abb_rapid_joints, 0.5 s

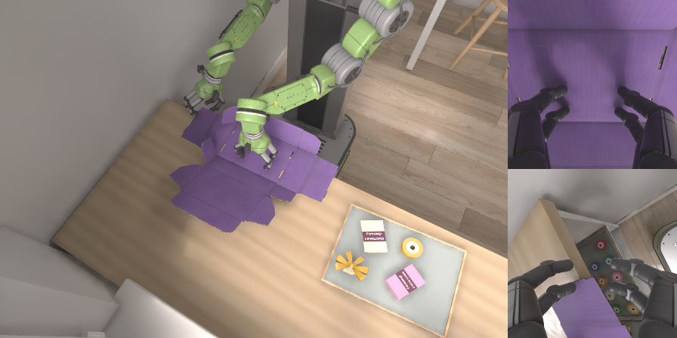R joints -1 -43 29 104 138 84 9, 354 -267 -7, 35 -28 -89, -78 43 -45, 47, tips 18 -32 130, 18 31 130, -18 31 130, -18 -32 130. L joints -27 -7 35 72 43 -125 -18, 434 14 17, 1 0 -100, -1 100 0, 73, tips 18 44 147, 18 -44 146, -18 -44 146, -18 44 147. Torso joints 719. Base. Camera 878 337 1055, -35 -27 -90, -50 86 -6
T_ROB_R: MoveAbsJ [-0.8,-42.7,29.1,104.4,138.1,83.6,9.5], vmax, fine, tool0;
T_ROB_R: g_MoveTo 47.4;
T_ROB_R: Set_thumb [18.2,-32.0,130.3];
T_ROB_R: Set_index [18.4,31.5,130.4];
T_ROB_R: Set_middle [-18.4,31.4,130.3];
T_ROB_R: Set_ring [-18.4,-31.8,130.2];
T_ROB_L: MoveAbsJ [-27.4,-7.1,35.5,72.2,43.4,-124.7,-18.5], vmax, fine, tool0;
T_ROB_L: g_MoveTo 72.8;
T_ROB_L: Set_thumb [18.3,44.3,146.8];
T_ROB_L: Set_index [18.4,-44.4,146.1];
T_ROB_L: Set_middle [-18.4,-44.1,146.3];
T_ROB_L: Set_ring [-18.4,44.2,146.7];
Set_torso [718.5];
Set_base [0.0,0.0,0.0];

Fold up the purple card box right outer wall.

T_ROB_R: MoveAbsJ [1.4,-40.5,36.4,104.1,135.0,97.5,-2.8], vmax, fine, tool0;
T_ROB_R: g_MoveTo 47.6;
T_ROB_R: Set_index [18.4,31.0,130.6];
T_ROB_R: Set_middle [-18.4,30.8,130.6];
T_ROB_R: Set_ring [-18.4,-31.1,130.6];
T_ROB_L: MoveAbsJ [-27.1,-6.9,34.2,71.7,43.0,-123.1,-20.0], vmax, fine, tool0;
T_ROB_L: g_MoveTo 72.2;
T_ROB_L: Set_index [18.4,-43.4,146.6];
T_ROB_L: Set_middle [-18.4,-44.5,146.4];
T_ROB_L: Set_ring [-18.4,40.3,147.8];
